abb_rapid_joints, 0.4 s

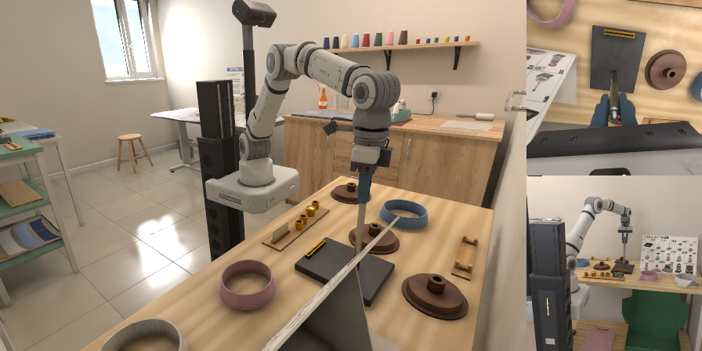R joints 29 34 71 0 75 144, 604 -302 220, -1 0 -100, -13 99 0, 16. Torso joints 404. Base. Camera 774 -897 500, -56 74 -36, 80 59 -3
MoveAbsJ [29.0,34.2,70.9,-0.2,75.2,143.5], vmax, fine, tool0;
g_MoveTo 15.8;
Set_torso [403.7];
Set_base [0.0,0.0,0.0];

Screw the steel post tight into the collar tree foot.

MoveAbsJ [28.9,34.1,71.1,-0.2,75.1,151.6], vmax, fine, tool0;
g_MoveTo 0.0;
Set_base [0.2,0.0,0.0];
